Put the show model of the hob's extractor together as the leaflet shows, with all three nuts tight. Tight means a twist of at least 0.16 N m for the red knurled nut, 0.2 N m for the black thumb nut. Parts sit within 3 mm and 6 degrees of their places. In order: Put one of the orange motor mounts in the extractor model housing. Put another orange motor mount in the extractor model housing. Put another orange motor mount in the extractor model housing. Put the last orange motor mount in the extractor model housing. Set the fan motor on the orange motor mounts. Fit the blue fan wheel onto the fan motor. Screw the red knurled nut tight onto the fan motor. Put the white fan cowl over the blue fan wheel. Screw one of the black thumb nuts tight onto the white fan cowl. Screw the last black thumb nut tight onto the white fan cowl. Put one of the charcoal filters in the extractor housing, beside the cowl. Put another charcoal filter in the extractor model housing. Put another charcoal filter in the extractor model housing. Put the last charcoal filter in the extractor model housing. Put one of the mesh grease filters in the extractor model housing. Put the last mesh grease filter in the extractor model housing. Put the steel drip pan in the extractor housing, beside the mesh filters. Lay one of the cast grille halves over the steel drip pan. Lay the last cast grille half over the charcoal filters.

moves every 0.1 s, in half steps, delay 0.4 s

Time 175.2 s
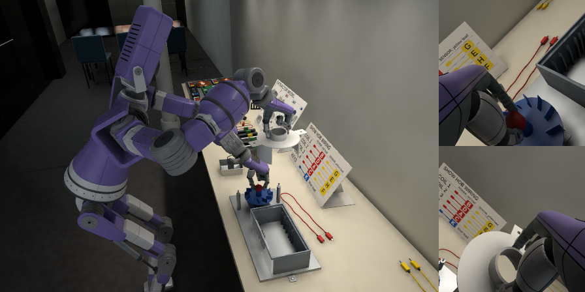C530 R541617474501600500593499536034t515514624i515580625m507545563r490543556e467598419 L529692502500600500400500510012t513472624i518436626m507455570r490458562e474640574

Lt502502500i498499500
Lt503501500i498499500
Lt499500500i501500500
Lt500499500i500499500m500501502r500501501
Lt501500501i499499500m499501505r500501504
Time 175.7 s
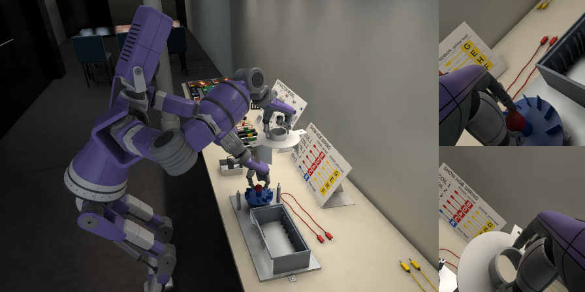C530 R541617474501600500593499535034t515514624i515580625m507545563r490543556e467598419 L529692502500600500400500510018t513476624i517431625m507455570r490458562e474640574

Lr500501504
Li499498500
Lt500507501i500491502m499499510
Lt500519501i502479501m499491529
Lt500528500i506473500m499464546
Lt500527497i505479498m500442538
